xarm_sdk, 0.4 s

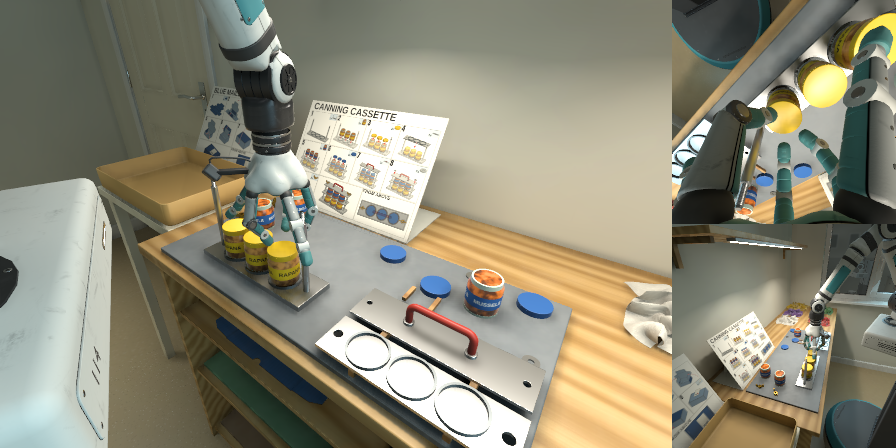R 397 256 948, 0 1 -100, 96 27 1, 39, tips 0 -27 147, 108 -36 133, 16 22 147, -17 23 147, -113 -36 129. Base. Camera 227 -247 1252, 43 76 -48, 87 -49 -1
arm.set_servo_cartesian([397.4, 255.8, 948.4, 179.7, -0.2, 105.4])
arm.set_gripper_position(211)
arm.move_thumb(0.0, -26.8, 146.6)
arm.move_index(108.5, -35.6, 133.0)
arm.move_middle(16.3, 22.3, 147.1)
arm.move_ring(-16.6, 23.1, 146.6)
arm.move_little(-112.8, -36.3, 128.9)
base.move(0.0, 0.0, 0.0)

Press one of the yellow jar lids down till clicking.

arm.set_servo_cartesian([398.6, 255.6, 943.3, 179.9, -0.2, 103.7])
arm.set_gripper_position(97)
arm.move_thumb(0.0, -15.1, 146.7)
arm.move_index(112.4, -36.9, 128.7)
arm.move_middle(9.4, 12.6, 147.2)
arm.move_ring(-9.7, 13.6, 146.9)
arm.move_little(-112.9, -36.2, 128.7)
